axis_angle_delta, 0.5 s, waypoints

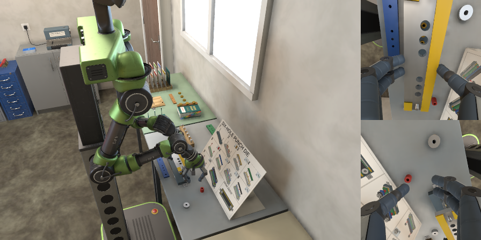R 305 -256 937, 0 0 -100, -94 33 0, 38, tips 0 -28 146, 12 26 146, -12 28 147. L 282 -51 923, 0 0 -100, 100 0 0, 51, tips 0 34 145, 12 -34 146, -12 -34 146. Base. Camera -26 -1121 1935, 24 78 -57, 95 -31 -2

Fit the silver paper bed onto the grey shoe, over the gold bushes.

right position: 0.0 0.0 0.0; gripper: 3.8; thumb: 0.0 -0.1 0.0; index: 0.0 0.0 0.0; middle: 0.0 0.0 0.0
left position: 0.0 0.1 -3.3; gripper: 3.5; thumb: 0.0 -1.6 -0.4; index: 0.0 1.3 -0.3; middle: 0.0 1.3 -0.3
base: 0.0 0.0 0.0
